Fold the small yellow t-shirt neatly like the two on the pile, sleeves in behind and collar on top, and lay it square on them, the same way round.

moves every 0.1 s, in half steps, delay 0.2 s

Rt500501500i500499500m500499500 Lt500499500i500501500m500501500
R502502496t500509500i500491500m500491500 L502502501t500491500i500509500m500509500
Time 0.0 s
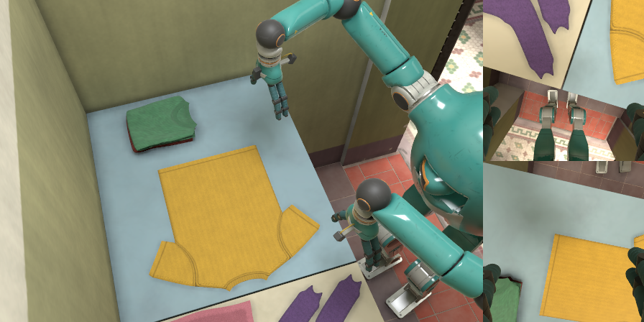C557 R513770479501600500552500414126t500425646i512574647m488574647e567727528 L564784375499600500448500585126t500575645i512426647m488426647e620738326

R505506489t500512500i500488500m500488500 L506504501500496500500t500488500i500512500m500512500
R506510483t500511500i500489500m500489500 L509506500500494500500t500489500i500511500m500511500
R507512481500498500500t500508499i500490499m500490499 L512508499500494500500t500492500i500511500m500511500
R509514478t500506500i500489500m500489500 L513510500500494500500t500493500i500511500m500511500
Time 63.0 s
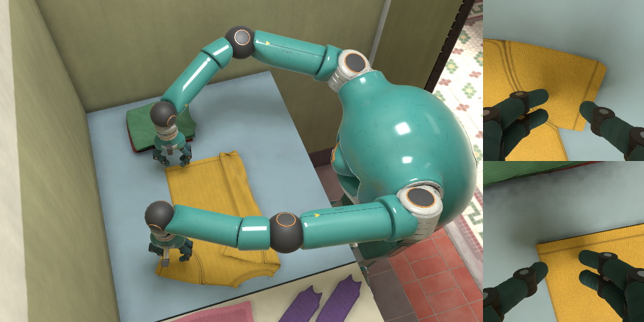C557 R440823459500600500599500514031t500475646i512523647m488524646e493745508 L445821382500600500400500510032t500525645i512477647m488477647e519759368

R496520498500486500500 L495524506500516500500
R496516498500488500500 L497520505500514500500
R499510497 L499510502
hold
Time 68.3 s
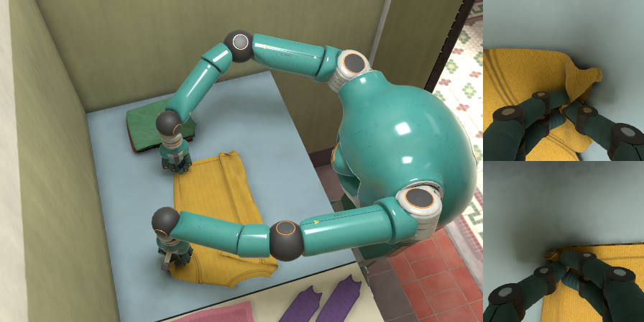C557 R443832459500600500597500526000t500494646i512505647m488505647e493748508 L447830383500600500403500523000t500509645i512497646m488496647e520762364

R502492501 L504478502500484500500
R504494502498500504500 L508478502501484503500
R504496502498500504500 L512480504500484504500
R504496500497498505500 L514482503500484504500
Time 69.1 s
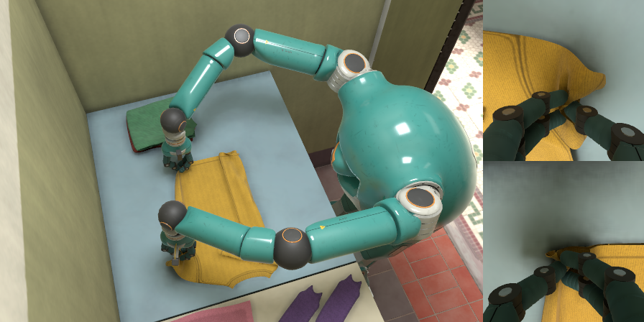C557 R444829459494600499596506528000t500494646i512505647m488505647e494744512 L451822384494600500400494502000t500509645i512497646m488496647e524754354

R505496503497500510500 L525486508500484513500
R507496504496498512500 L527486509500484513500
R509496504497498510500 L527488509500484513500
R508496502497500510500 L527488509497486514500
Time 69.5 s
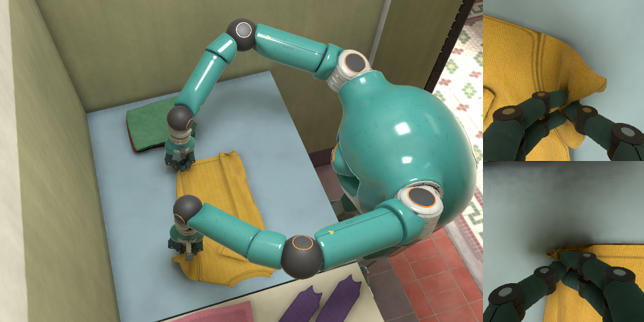C557 R445828460487599497595513528000t500495646i512505647m488505647e496742516 L456818386485599498402485490000t500509645i512497646m488496647e528747347

R508496502495500511500 L529490510496486516500
R510496503496500512500 L531492509496484516500
R509496504496500512500 L531492509496484516500
R510498503496498512500 L530494511495484515500
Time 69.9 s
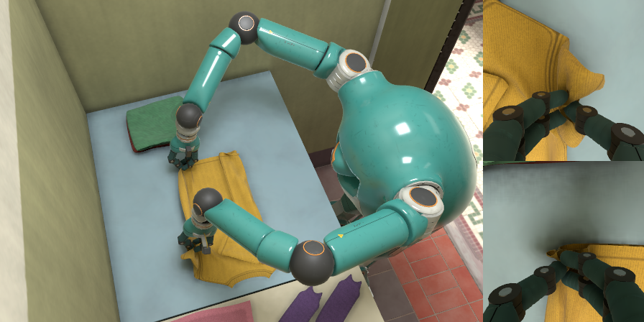C557 R447827460479598494594522528000t500495646i512505647m488505647e498740521 L462816388473596494406473479000t500509645i512497646m488496647e532741342

R509500504496498512500 L530494511495484515500
R508498502496500512500 L530496511494484517500
R508498502496500512500e508488511 L530498511494484517500
R510498503496498512500 L530502511493484514500
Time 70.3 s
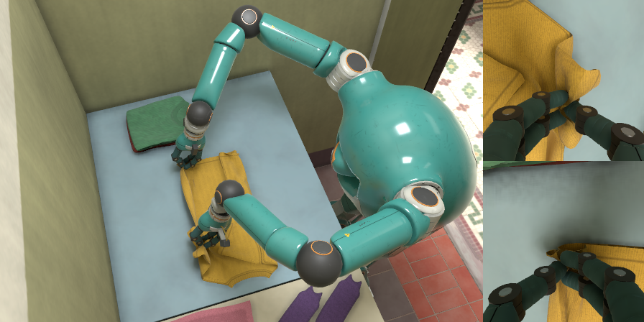C557 R449827461471595491591531528000t500495646i512505647m488505647e500738524 L468814390463592487413460470000t500509645i512497646m488497647e535737341

R509500504497498510500 L528502511493484514500
R509502504497500510500 L527504509493482514500
R507500504497500510500 L525504508493482514500
R506500501496500509500 L525508508491484513500
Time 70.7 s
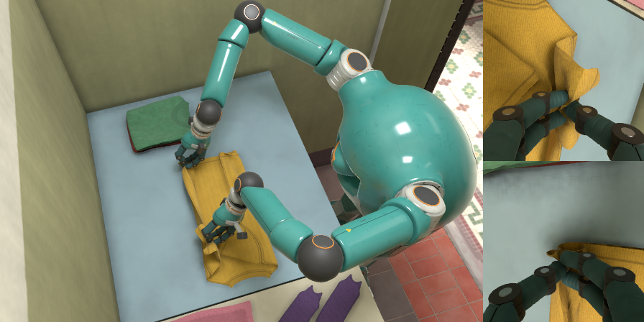C557 R450826461463592489588539528000t500495646i512505647m488505647e501737527 L474814392454586477423449462000t500509645i512497646m488497647e534735344

R506500501496500509500 L522510509491484513500
R505502503497498510500 L521510508492484512500
R505502503498498508500 L519510507491484509500
R506502501496500507500 L517512506492484507500e483502534
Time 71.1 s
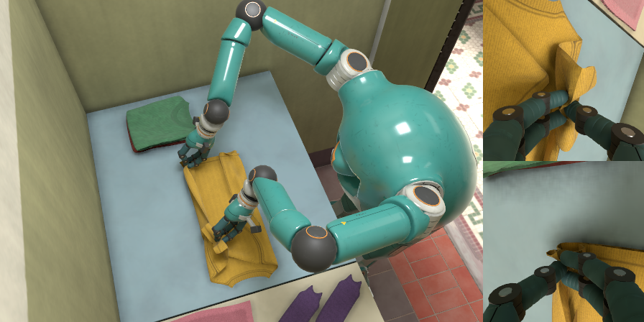C557 R452826462456589486585546527000t500495646i512505647m488505647e502737530 L479816393448579466434439456000t500509645i512497646m488497646e530735350

R504502500496500507500 L515514505494484508500
R504502502499500506500 L513514506494484508500
R504502502500500504500 L509516504495484506500
R502504501498498504500 L508516502496484504500
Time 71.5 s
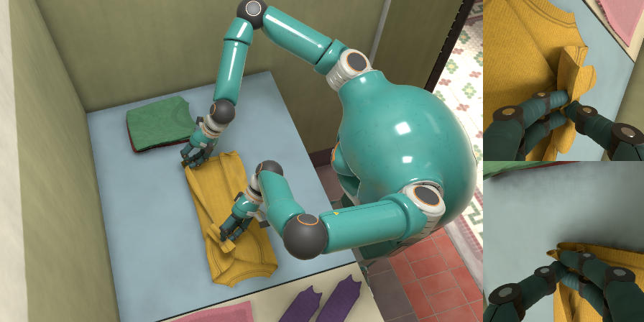C557 R453827462452586484582551526000t500495646i512505647m488505647e503738531 L483818395448573456444432452000t500509645i512497646m488497646e526737358

L504518500496484503500
R500504500 L502516501497486501500
R500502500 L501508503
L502502501
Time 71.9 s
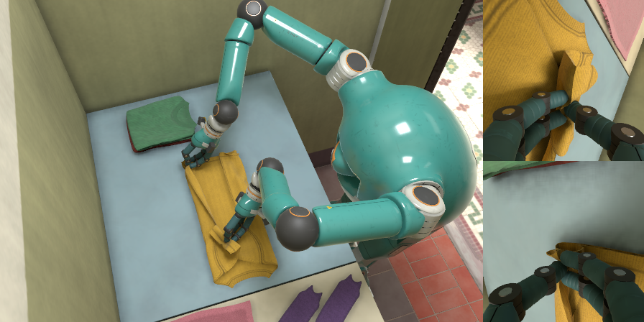C557 R453827462450585483581553527000t500495646i512505647m488505647e503739532 L484822395452570448452429448000t500509645i512497646m488497646e523741363

hold
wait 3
R502500501i500479488 L501500503t500474485m500520489
R505498503t500516490i500489493m500490494 L504500504t500484491i500509494m500509494
R505498503t500490498i500512499m500513499 L505500507t500508499i500486500m500486500
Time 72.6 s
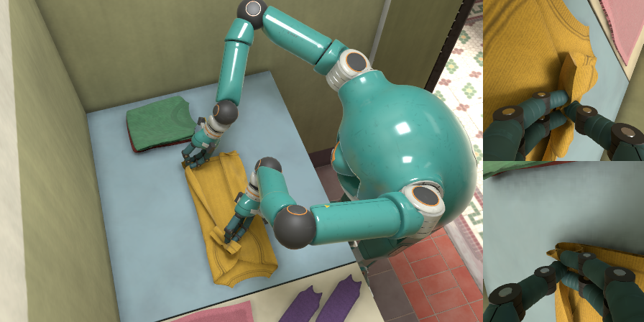C557 R453828462450585483581553527000t500495646i512505647m488505647e503739532 L485822395453570447453429448000t500509645i512497646m488497646e523741363

R505498503t500475500i500527500m500528500 L507500508t500525500i500469500m500469500
R512496504t500467501i500527501m500527501e505490503 L513496515t500528501i500470501m500470501
R520492505t500472501i500525501m500525501 L518490522t500524501i500475500m500475500
R527488509t500486500i500513500m500513500 L520486523t500512500i500488500m500488500e497486519
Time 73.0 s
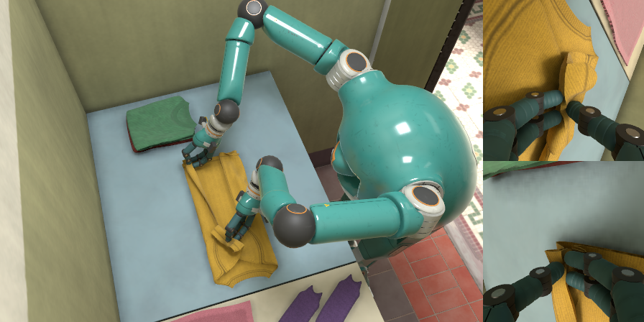C557 R455827463450585483581553527022t500481645i512520647m488520646e504738533 L486822397453570447453429448026t500523645i512479647m488479647e523741365

R526486511 L519482520503500499500t500505500
R517484506502500496500 L512478512508500493500
R506480501505500489500 L503474504516498486500
R498472499506500483500 L496470498520498481500
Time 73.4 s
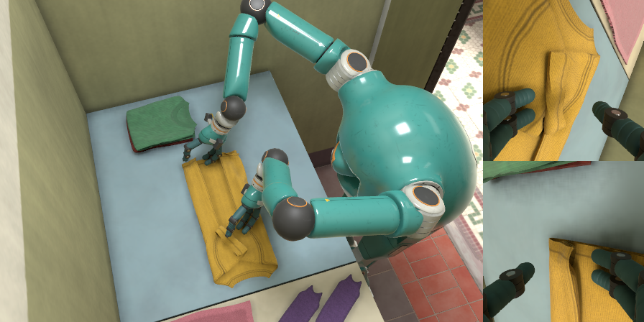C557 R460824464450585483581552527059t500461646i512537647m488538647e506736536 L490819402453572448452430447060t500539646i512462647m488462647e523738366

R498468499508500479500 L497468496523500480500
R498470499509500478500 L499470497523500480500
R496476498507500477500 L497476496524500478500
R491482496507500477500 L494482495524500478500
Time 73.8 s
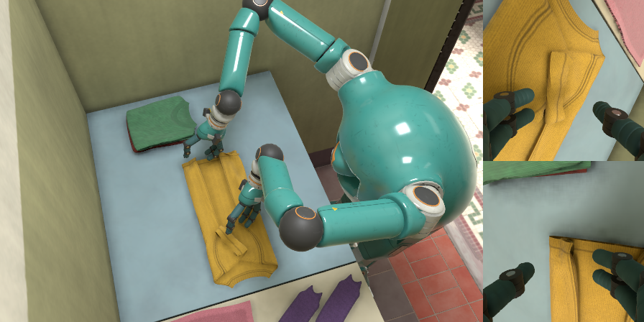C557 R460818464461591488587541529060t500461646i512538647m488538647e507731534 L490813401464584460444446437060t500539646i512462647m488462647e528735355

R490486493507500477500 L489484490524500478500
R489488490509500478500 L487486485523500480500
R486490488508500479500 L486488484523500480500
R484492488507500481500 L485492481522500482500
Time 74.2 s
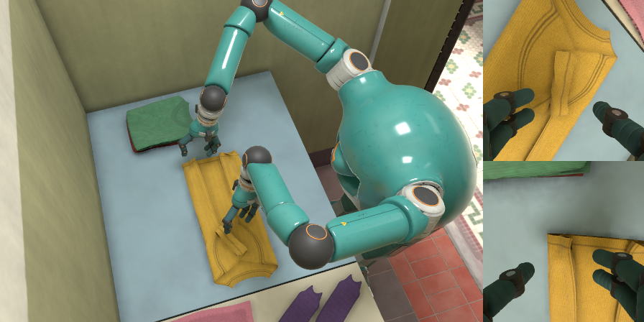C557 R459815463478597492592523531060t500461646i512538647m488538647e504731528 L489809400479595476437468429060t500539646i512462647m488462647e532736346

R482494487507500481500 L483494480520500483500
R481496488506500483500 L485496481516500486500
R485498490504502487500 L486498484515500487500
R487498489503502490500 L487498485512500490500
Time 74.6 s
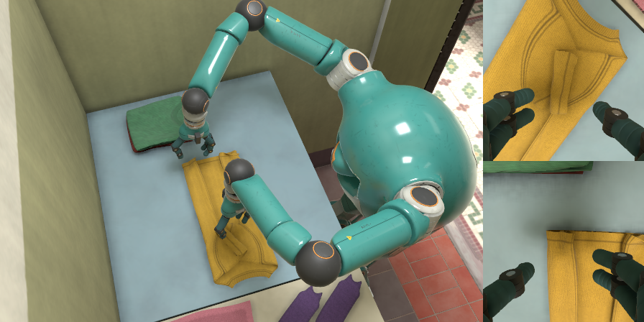C557 R455813461492600498594508532060t500461646i512538647m488538647e500733519 L486807396493599492434489426060t500539646i512462647m488462647e534740340

R491500491502500492500 L490498488509500491500
L495500493
R497500501501500498500
hold
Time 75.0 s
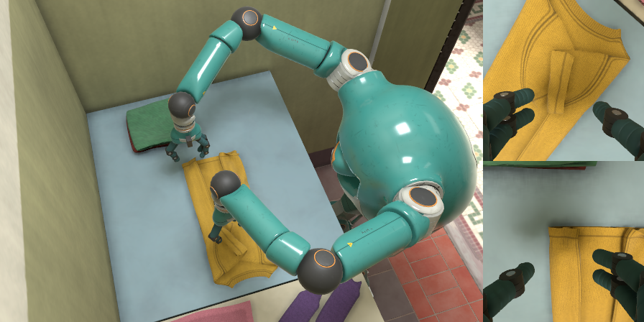C557 R453813459500600500595500531060t500461646i512538647m488538647e498734515 L484807394500600500433500425060t500539646i512462647m488462647e534742338

hold
R508500502500496500500e504492502 L499500502
R516500504503490499500 L497502501503500499500
R521500506503486499500 L497502501504502497500
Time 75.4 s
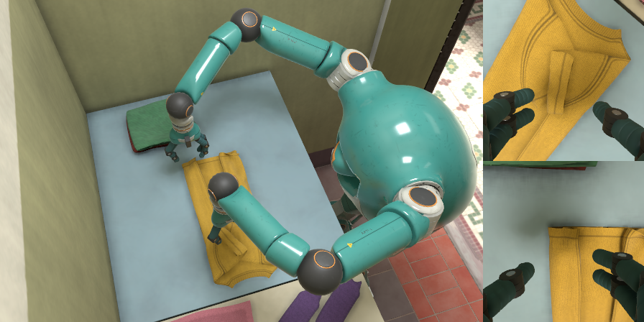C557 R453813459500600500595500532060t500461646i512538647m488538647e498734515 L484807394500600500433500425060t500539646i512462647m488462647e534742338

R524500510503484499500 L497502501504502497500
R529500510503480499500 L496502504504502497500
R530500511504478497500 L496502504504502496500
R532500511504476497500 L496504503504502496500
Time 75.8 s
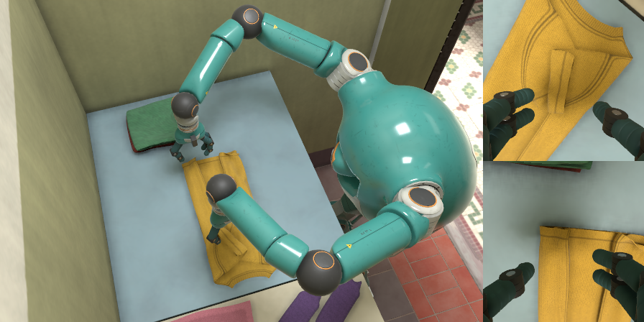C557 R458813461501600502591498542060t500461646i512538647m488538647e500732518 L483807394502600502433503426060t500539646i512462647m488462647e534743338

R534502512505476498500 L496506500504502496500
R536502513505474498500 L495508502504502496500
R538502514506470496500 L496508503504504496500
R538502514506468496500 L496508503504504496500
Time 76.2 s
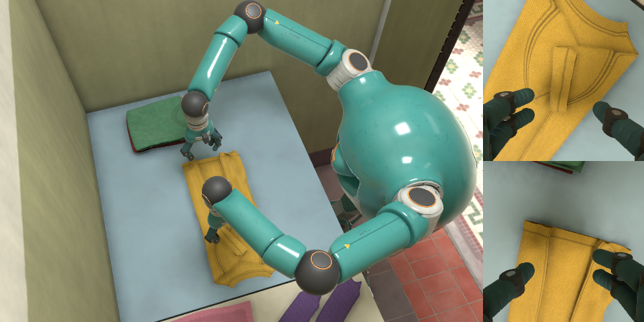C557 R465813463502600505581496558060t500461646i512538647m488538647e501731521 L482808395505600506432508427060t500539646i512462647m488462647e533745339

R536502513506468496500 L496508503505504494500
R533502514506468496500e508492511 L496510503505504494500
R533502514506466496500e508490511 L495512502505504494500e496506504
R533502514506464496500e506494510 L495512502507502495500
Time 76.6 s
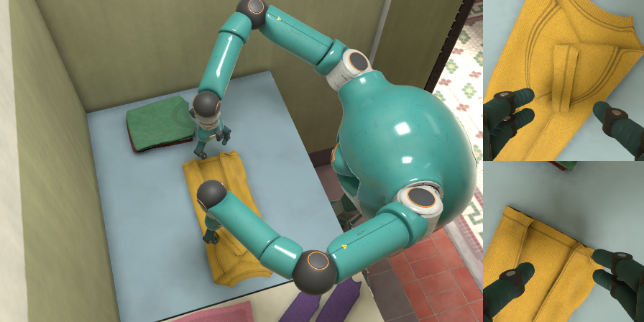C557 R474813466502600510565491575060t500461646i512538647m488538647e503730524 L481810395510599509430513430060t500539646i512462647m488462647e532748340

R530504512506466496500 L496512503507502495500
R527506513506466496500 L499514502505504494500
R525506512506464496500 L499514502505504494500
R522506511506464496500 L497514501504502496500
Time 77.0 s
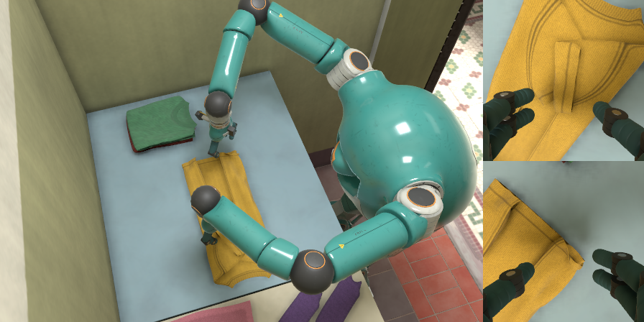C557 R480814469501599514543486589060t500461646i512538647m488538647e504730526 L481813396514598514429520432060t500539646i512462647m488462647e531750341

R520506510506466496500 L498514499504502497500
R516506508506468496500 L500514500
R514506507506468496500 L502516501
R513508506506468496500 L502516501
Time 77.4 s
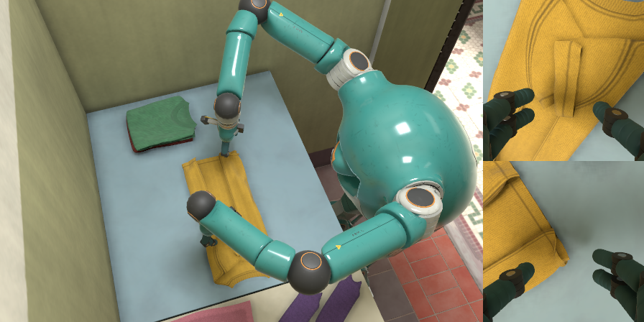C557 R485815472499598519517482597060t500461646i512538647m488538647e504730527 L480816396518597516428524434060t500539646i512462647m488462647e530752341

R511508505504470496500e501496498 L502516501
R509506504504472497500 L501516503
R505506503505474498500 L501516503
R504508502504480497500 L502516501
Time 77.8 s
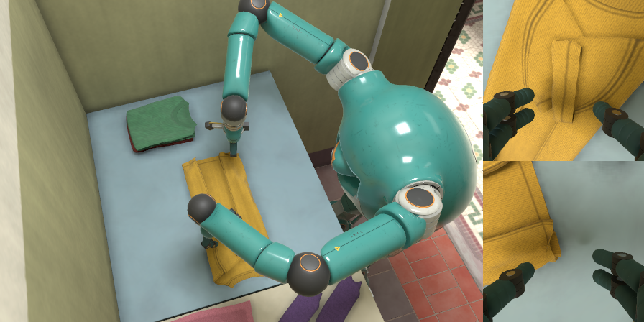C557 R488817473497598522494478597060t500461646i512538647m488538647e504730527 L481819396518597516428524435060t500539646i512462647m488462647e530754341

R501512503503484499500 L502516501
R500522504 L502512501
R500534504 L502510501
R498536504 L500510500
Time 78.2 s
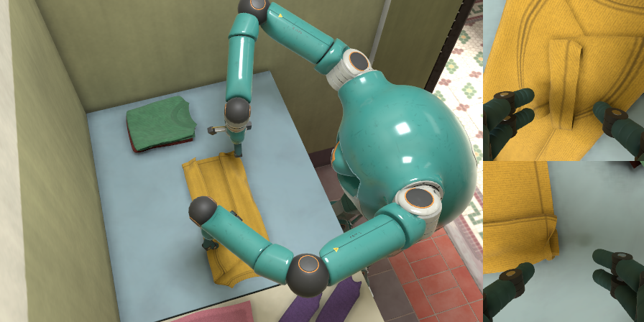C557 R488819474494597524479476595060t500461646i512538647m488538647e503731527 L481823397518597516428524435060t500539646i512462647m488462647e530756341

R498532504 L500508500
R498520504 L500504500
hold
hold
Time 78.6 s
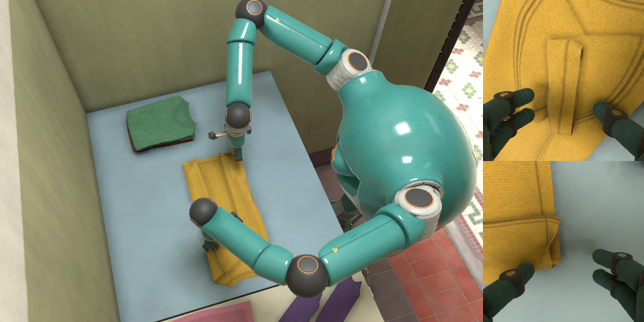C557 R488826475495597524479476595060t500461646i512538647m488538647e502734526 L481824397518597516428524435060t500539646i512462647m488462647e530756341

hold
R498500504 L505502503
R496500507 L508504506
R496502509 L512504508
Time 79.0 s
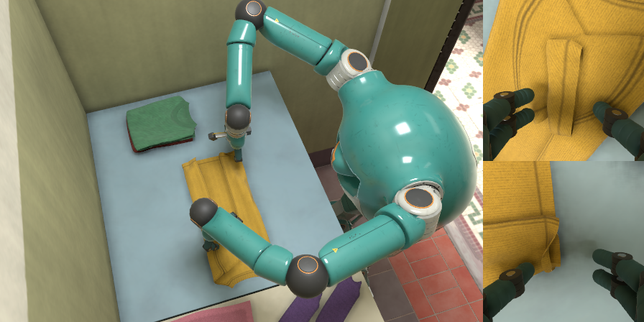C557 R488826475494597524480476595060t500461646i512538647m488538647e502735526 L482825397518597516428524435060t500539646i512462647m488462647e530756341

R495502511 L513504511
R493502514 L514502512
R492504516 L517500515
R494504517 L519498516
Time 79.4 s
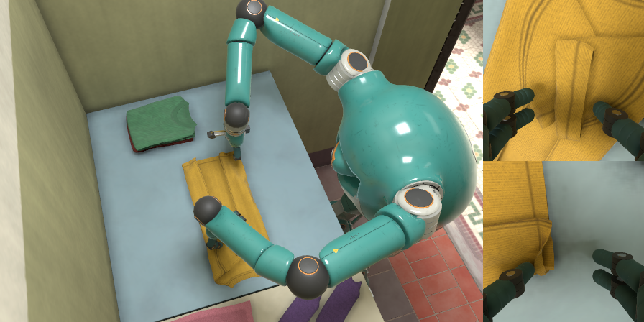C557 R487827477494597524479476595060t500461646i512538647m488538647e503735528 L484825399518597516428524434060t500539646i512462647m488462647e530756340

R495502520 L521496517
R494500521e509496513 L522494518
R493500523 L522492520
R492500525 L522492518
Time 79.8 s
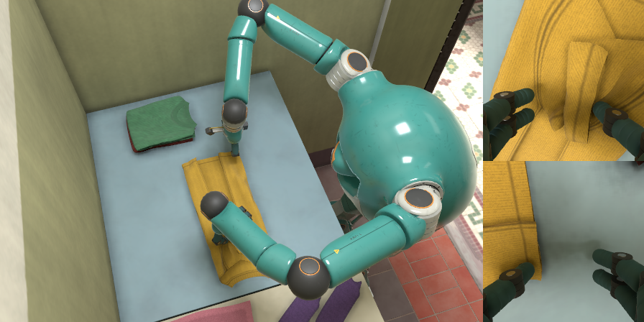C557 R485827482494597524480476595060t500461646i512538647m488538647e504735532 L489825403518597516428524434060t500539646i512462647m488462647e530755340

R492498525501500498500 L524492519
R493494519 L526494520
R496492512 L529498519
R498490504 L528500516
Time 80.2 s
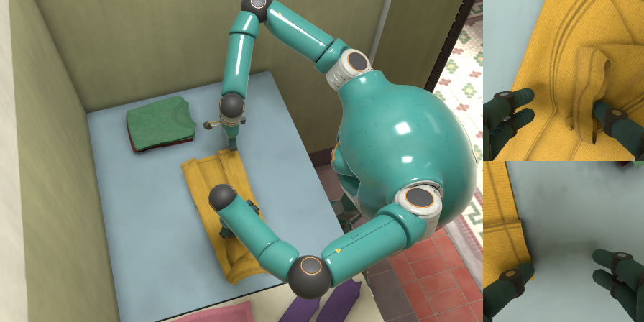C557 R484827487495597524479476595060t500461646i512538647m488538647e506735536 L494823407517597516428524434060t500539646i512462647m488462647e531754340

R497486501 L525500512
R497482501 L521496508
R498478499 L516492504
R498476499 L513484502
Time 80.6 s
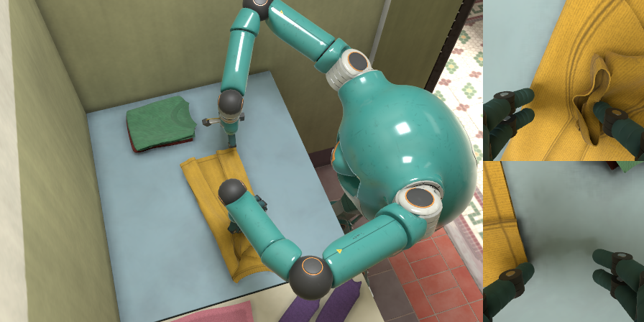C557 R483824487495597524479476595060t500461646i512538647m488538647e508734537 L500823410517597516428524434060t500539646i512462647m488462647e531753339

R498476499 L512480499
R498478499 L511476496
R496478498 L512474495
R495478497 L510474494
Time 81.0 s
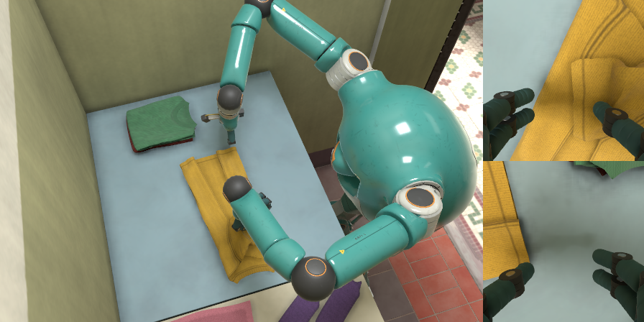C557 R483819487495597524479476595060t500461646i512538647m488538647e509733538 L502819410517597516428524434060t500539646i512462647m488462647e533751337

R495480497 L505476494
R496482498 L503480495
R496486498 L504484496
R498492499 L504490497
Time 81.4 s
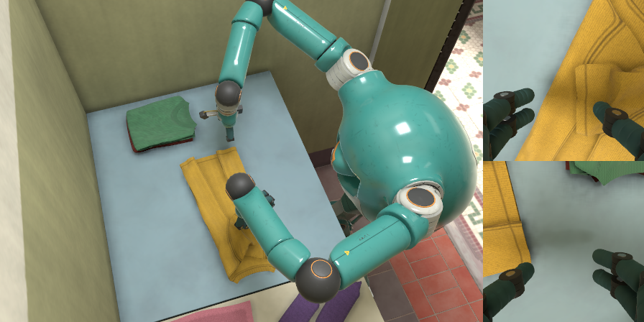C557 R482814487495597524479476595060t500461646i512538647m488538647e510731538 L504813408517597516428524434060t500539646i512462647m488462647e534748336

hold
hold
hold
L491500482500504500500
L483502463500506500500
